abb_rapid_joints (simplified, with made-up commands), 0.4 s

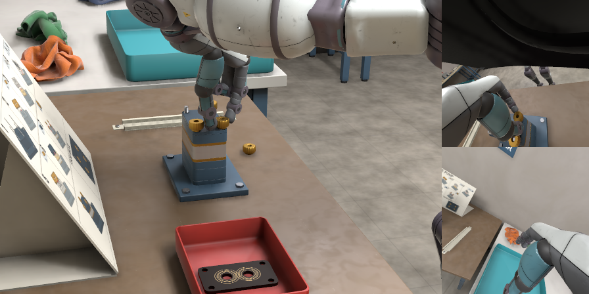R joints 29 106 -4 127 85 -58 42, 545 -429 444, 0 0 -100, 100 0 0, 119, tips 21 -14 152, 30 130 154, 6 130 155. L joints 79 37 -67 77 104 -100 -102, 679 193 133, 1 0 -100, 77 63 1, 12, tips 21 -33 153, 24 -77 155, 9 -54 80. Torso joints 524. Camera 837 1343 585, -12 -91 -40, -99 13 1
T_ROB_R: MoveAbsJ [29.2,106.0,-3.6,127.1,84.5,-58.4,41.7], v10, fine, tool0;
T_ROB_R: g_MoveTo 119.0;
T_ROB_R: Set_thumb [21.3,-13.5,151.9];
T_ROB_R: Set_index [30.0,129.6,153.6];
T_ROB_R: Set_middle [5.7,130.3,154.5];
T_ROB_L: MoveAbsJ [79.2,37.5,-66.8,77.2,103.5,-99.6,-102.2], v10, fine, tool0;
T_ROB_L: g_MoveTo 11.9;
T_ROB_L: Set_thumb [21.4,-33.3,153.4];
T_ROB_L: Set_index [23.7,-76.9,155.0];
T_ROB_L: Set_middle [8.9,-54.2,80.0];
Set_torso [523.8];

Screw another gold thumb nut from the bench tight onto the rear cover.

T_ROB_L: MoveAbsJ [78.9,37.8,-66.4,77.5,103.7,-98.9,-101.0], v10, fine, tool0;
T_ROB_L: g_MoveTo 18.7;
T_ROB_L: Set_thumb [21.4,-30.6,153.1];
T_ROB_L: Set_index [22.7,-82.5,155.0];
T_ROB_L: Set_middle [8.9,-54.2,87.7];
